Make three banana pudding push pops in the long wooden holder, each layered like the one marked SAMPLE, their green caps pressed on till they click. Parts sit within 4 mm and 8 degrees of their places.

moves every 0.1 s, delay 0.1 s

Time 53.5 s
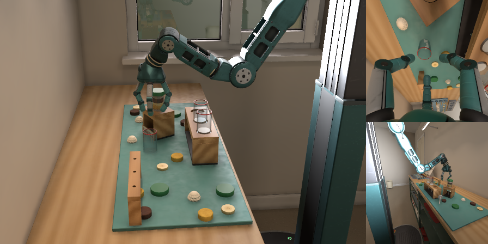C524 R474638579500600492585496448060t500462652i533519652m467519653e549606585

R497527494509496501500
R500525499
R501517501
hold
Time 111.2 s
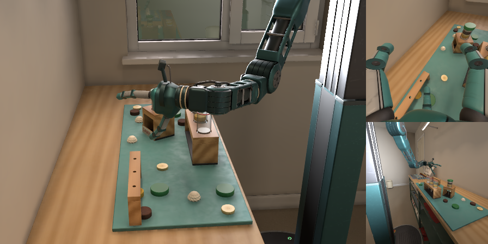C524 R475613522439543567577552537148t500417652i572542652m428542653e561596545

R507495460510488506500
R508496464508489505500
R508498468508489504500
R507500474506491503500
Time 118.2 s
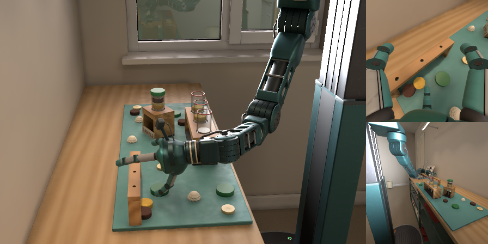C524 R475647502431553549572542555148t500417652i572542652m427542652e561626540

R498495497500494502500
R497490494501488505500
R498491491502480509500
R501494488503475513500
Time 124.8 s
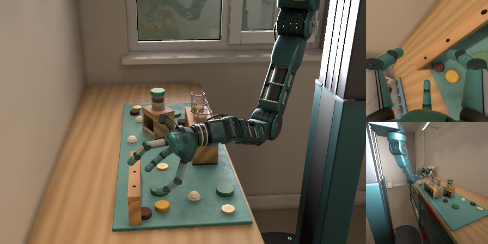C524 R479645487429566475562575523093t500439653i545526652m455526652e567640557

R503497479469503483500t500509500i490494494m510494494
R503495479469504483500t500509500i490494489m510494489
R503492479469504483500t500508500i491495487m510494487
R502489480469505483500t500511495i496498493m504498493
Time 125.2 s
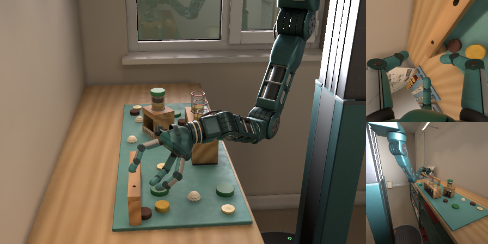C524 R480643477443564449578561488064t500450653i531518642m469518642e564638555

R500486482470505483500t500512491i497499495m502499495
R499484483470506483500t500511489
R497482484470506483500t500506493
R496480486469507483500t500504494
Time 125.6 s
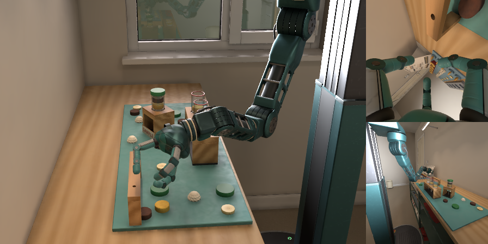C524 R480636469451549428587529460051t500464642i528516637m471517637e562635553

R495479489470507483500t500503496
R494478491470508483500t500503500i496497498m505497498
R491477493470509483500t500499502i501500500m501500500
R490478496471509483500t500500499i499500500m501500500
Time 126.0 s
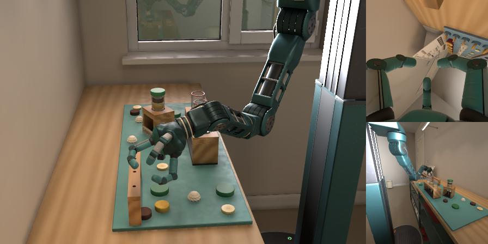C524 R477627465451525417584487447046t500467640i526515636m474515636e559633551

R488478498471509484500i502501501m498501501
R487478500471510483500t500501497
R486480503471511483500
R485481506471511483500
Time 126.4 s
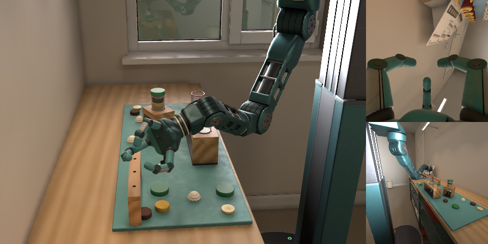C524 R472617465442502418568446450048t500467637i528516637m472516637e556631550

R483483508472511482500
R482484510472512482500
R483487512472513482500
R483490513473513482500
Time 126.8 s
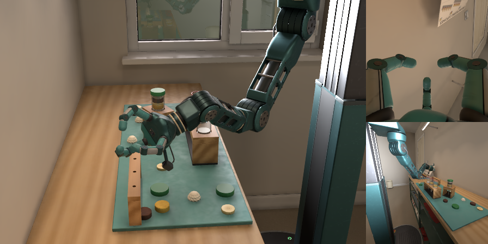C524 R464610469428487432543415470048t500467637i528516637m472516637e554628549

R483493514473513482500
R483495516474514481500
R485499517474514481500
R486501518474515481500
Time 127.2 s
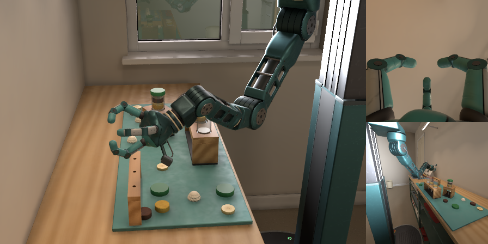C524 R457608476413486454515401500048t500467637i528516637m472516637e551626547

R487505518475516480500
R489507518476516480500
R491510517476516480500
R493512517477516479500
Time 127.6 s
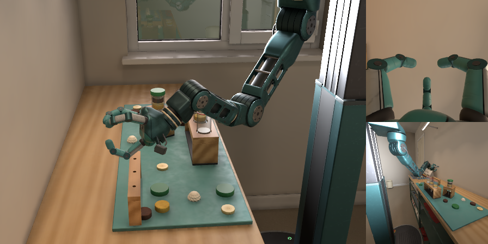C524 R452612484402500478492407535048t500467637i528516637m472516637e548623546

R496515516477517479500
R499516515478518479500
R502518513479518478500
R505519512479518478500
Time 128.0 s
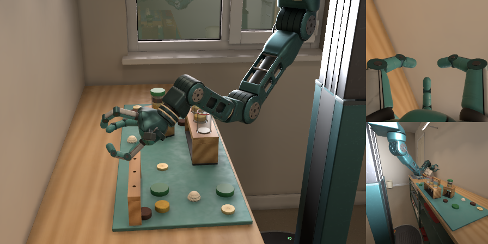C524 R451619491404526499480428566048t500467637i528516637m472516637e545620546

R508520511480518477500
R511520509480519477500
R514520507481519477500
R517520505482519476500
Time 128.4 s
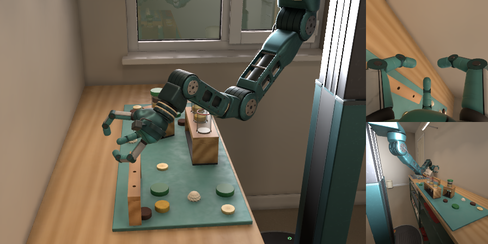C524 R456629495419557511482457589048t500467637i528516637m472516637e543617545

R520519503483520476500
R522518501484520475500
R525518499485520475500
R526516498485520475500
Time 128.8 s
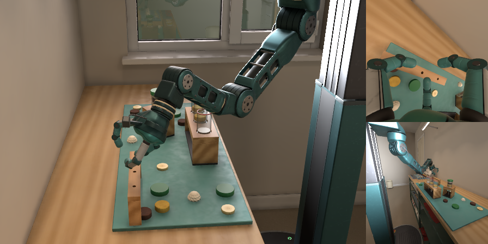C524 R466637495447584513499484599048t500467637i528516637m472516637e540615545

R529517496486520474500
R529517494487520474500
R529519493489519475500
R526524493491517478500
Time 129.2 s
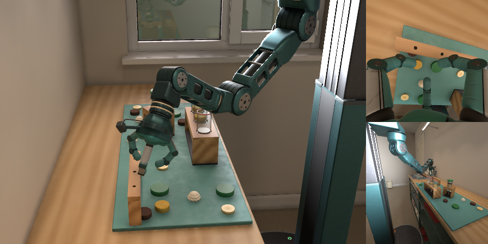C524 R479645493484598506524498597048t500467637i528516637m472516637e539614546

R520534495493513484500
R513542498496508490500
R507539501
R503529502
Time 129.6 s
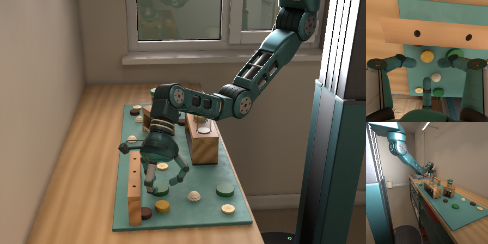C524 R486660491501600500537499593048t500467637i528516637m472516637e541619549

R501516501
hold
hold
hold
R501511500500501500500
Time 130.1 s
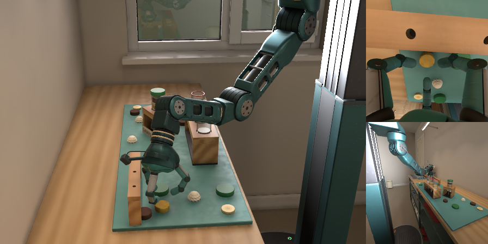C524 R486664492500600500536500593048t500467637i528516637m472516637e542620550

R502523500t500503499i498499499m502499499
R502527501t500508499i493496499m507496499
R501521500t500511500i490494500m510494500
R500512500t500502500i496498499m504498499
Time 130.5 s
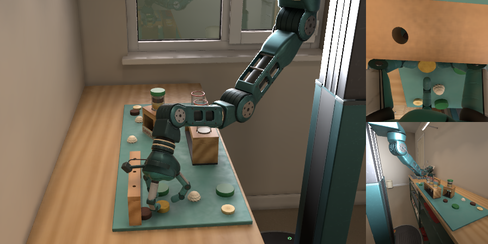C524 R487672492500600500537499593039t500473636i524514636m476514636e543622551

Rt500502498i495497497m505497497
Rt500502498
hold
hold
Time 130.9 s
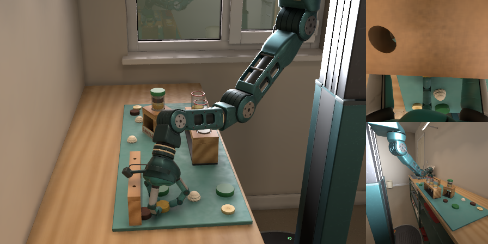C524 R487674492500600500537500593034t500475635i522513635m478513635e543622551

hold
R500497500e501497501
R500490500e501490501
R499482500e500483501
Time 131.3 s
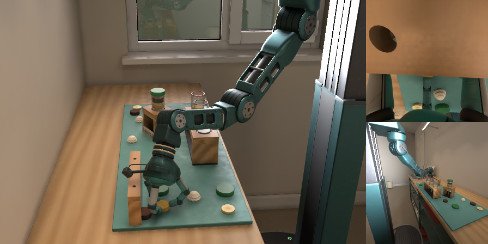C524 R487672492500600500537500593033t500475635i521512635m479512635e543620551

R500475500m503498499e500480500
R500474500e500480500
R500478500i497498499e500481500
R500483500i497498499e501482501
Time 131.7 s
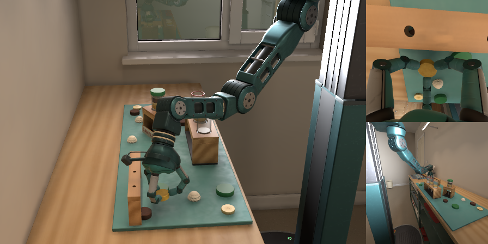C524 R487663492500600500537500593033t500475636i521512635m479512636e543612551

R500482500e501481501
R500480500e501480501
R500479500e500480501
R500481500e500481501
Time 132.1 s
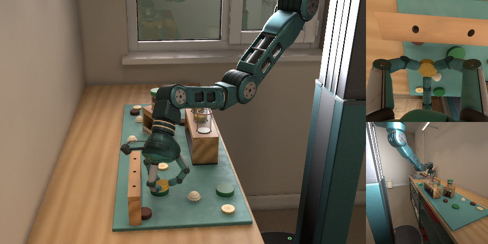C524 R487655492500600500537500593032t500475636i521512636m479512636e543604551

R500482500e500481501
R499481500e500481501
R500481500e500481501
R500484500i497498499e501481501
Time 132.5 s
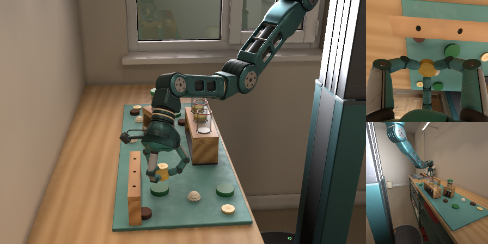C524 R487647492500600500537500593032t500475636i521512636m479512636e543596551

R500490500i497498499e501484501
Re501491501
hold
Ri497497498
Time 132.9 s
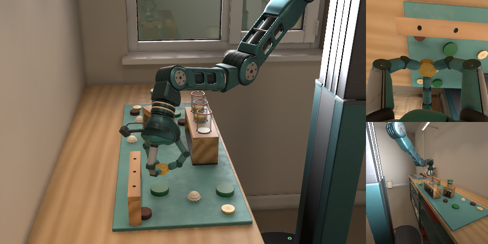C524 R487645492500600500537500593032t500475636i521512636m479512636e543592551

Ri497497498m502498499
Ri497497498m502498499
R500495506499501500500i498497499m502498499
R498487517499503500500i498497499m502498499
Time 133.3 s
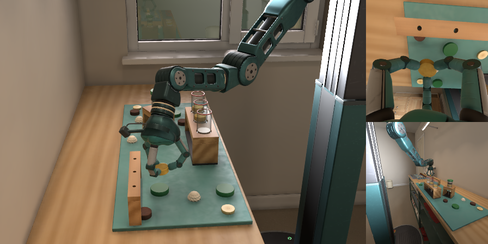C524 R487644492500600500538500593032t500475635i521512636m479512636e543593551

R498481534499506499500i498497499m502497499
R500480552499508499500i498497498m502497498
R506483566500510499500t500502499i498497498m502497498
R513485571500511499500i498497498m502497498
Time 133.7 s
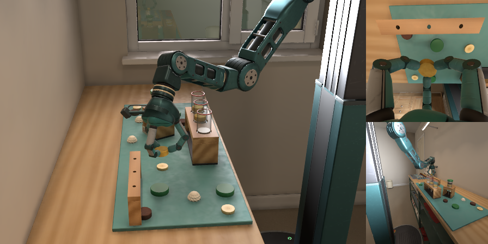C524 R487636511500600498547502588032t500475635i521512636m479512635e547602563

R520486570501511499500i498497499m502497499
R527488567501511499500i498497499m502497499
R533489565501511499500i498497499m502497499
R538489563502510499500i498497499m502497499
